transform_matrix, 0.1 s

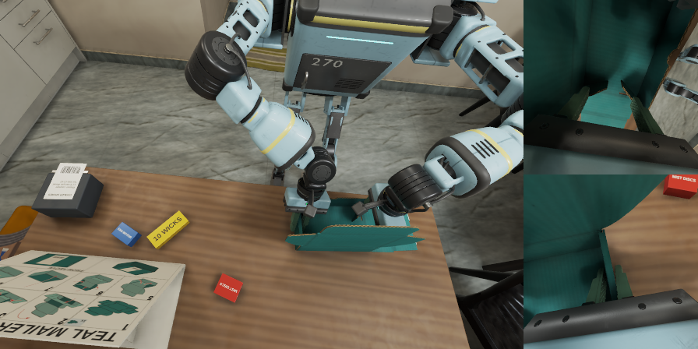R 572 -97 835, 46 -7 -88, 9 -99 12, 17. L 549 90 877, 1 1 -100, -100 -8 -1, 74. Base. Camera 782 -209 1497, -48 -1 -87, -10 99 4
right matrix: 0.881 0.086 0.465 0.572 0.133 -0.989 -0.069 -0.097 0.454 0.123 -0.883 0.835; gripper: 0.017
left matrix: 0.081 -0.997 0.012 0.549 -0.997 -0.081 0.005 0.090 -0.004 -0.012 -1.000 0.877; gripper: 0.074
base: 0.000 0.000 0.000

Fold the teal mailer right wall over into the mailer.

right matrix: 0.878 0.076 0.472 0.576 0.133 -0.987 -0.088 -0.096 0.459 0.140 -0.877 0.831; gripper: 0.009
left matrix: 0.073 -0.997 -0.002 0.549 -0.997 -0.073 0.004 0.091 -0.004 0.001 -1.000 0.865; gripper: 0.075
base: 0.000 0.000 0.001
